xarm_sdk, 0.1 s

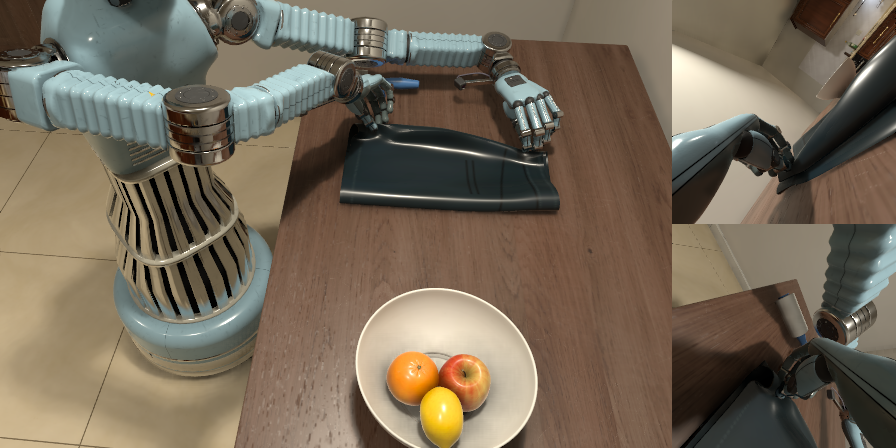R 320 377 34, 49 16 -86, -65 72 -23, 0, tips 16 83 124, 24 100 127, 6 100 127, -11 97 122, -28 100 107. L 571 579 35, 57 -14 -81, -68 47 -56, 0, tips 16 -87 123, 24 -96 127, 7 -96 127, -11 -93 122, -28 -96 106. Camera 980 -270 824, -49 40 -77, 64 77 0
right.set_servo_cartesian([320.5, 377.0, 34.5, -164.8, 27.1, -131.0])
right.set_gripper_position(3)
right.move_thumb(15.9, 83.1, 124.4)
right.move_index(24.3, 100.3, 126.6)
right.move_middle(5.8, 99.7, 127.0)
right.move_ring(-11.0, 96.6, 122.3)
right.move_little(-28.0, 99.6, 106.6)
left.set_servo_cartesian([570.9, 579.3, 34.5, -145.6, 10.1, -117.8])
left.set_gripper_position(0)
left.move_thumb(16.1, -87.0, 123.4)
left.move_index(24.0, -96.0, 126.7)
left.move_middle(6.5, -96.0, 126.7)
left.move_ring(-11.0, -92.9, 122.3)
left.move_little(-28.1, -95.8, 106.2)

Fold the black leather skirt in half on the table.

right.set_servo_cartesian([320.7, 377.0, 34.4, -164.8, 27.1, -131.0])
right.set_gripper_position(0)
right.move_thumb(17.6, 92.1, 120.3)
right.move_index(23.4, 94.0, 124.8)
right.move_middle(6.2, 95.5, 125.4)
right.move_ring(-11.1, 96.5, 122.3)
right.move_little(-27.9, 99.9, 106.6)
left.set_servo_cartesian([568.3, 584.4, 33.4, -145.6, 10.1, -117.8])
left.set_gripper_position(4)
left.move_thumb(16.4, -89.0, 122.7)
left.move_index(23.8, -93.8, 126.2)
left.move_middle(6.0, -95.3, 126.4)
left.move_ring(-11.0, -92.8, 122.3)
left.move_little(-28.0, -96.5, 106.2)
